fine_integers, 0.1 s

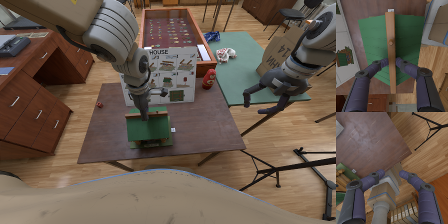R 342 -271 254, 0 0 -100, -50 -87 0, 28, tips 0 -23 146, 0 22 146. L 328 114 180, 0 0 -100, -98 -17 0, 8, tips 0 13 145, 0 -11 146. Base. Head 5 57. Camera 89 5 579, 54 5 -84, 9 -100 0
34162,-27144,25433,30338,-8151,-40,2832,0,-2272,14591,0,2220,14630,32815,11385,17997,-24067,20190,35,785,0,1300,14529,0,-1145,14595,0,0,0,876,9950

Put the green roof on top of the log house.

34183,-27137,25427,30329,-8148,-41,2820,0,-2280,14590,0,2211,14636,32848,11281,16948,-24061,20191,30,0,0,-479,13681,0,1388,13239,-2,-8,-3,870,9946
